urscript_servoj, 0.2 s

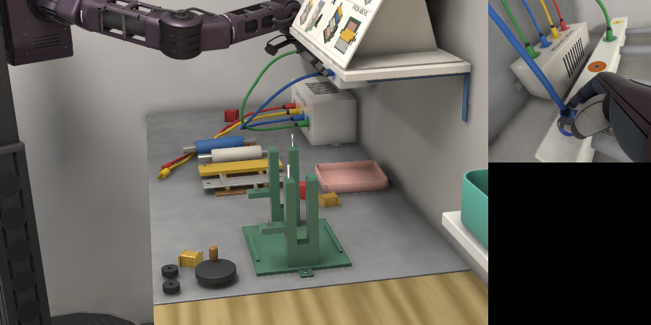R joints 57 65 -50 73 81 -52 -69, 592 -444 1032, 42 -45 -79, 57 81 -15, 3, tips 12 30 104, 13 53 106, 6 38 53, -8 36 47, -18 35 43. Torso joints 736. Base. Camera -583 -1791 1447, 53 78 -34, 81 -58 -5
servoj([1.0001, 1.1280, -0.8758, 1.2755, 1.4118, -0.8999, -1.2083])
rq_move(244)
set_thumb([0.012, 0.030, 0.104])
set_index([0.013, 0.053, 0.106])
set_middle([0.006, 0.038, 0.053])
set_ring([-0.008, 0.036, 0.047])
set_little([-0.018, 0.035, 0.043])
set_torso([0.736])
set_base([0.000, 0.000, 0.0000])

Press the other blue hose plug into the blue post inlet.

servoj([0.9987, 1.1315, -0.8760, 1.2815, 1.4095, -0.8992, -1.2017])
rq_move(235)
set_thumb([0.012, 0.027, 0.104])
set_index([0.013, 0.056, 0.106])
set_ring([-0.008, 0.036, 0.048])
set_little([-0.018, 0.035, 0.044])
set_base([0.000, 0.000, -0.0001])
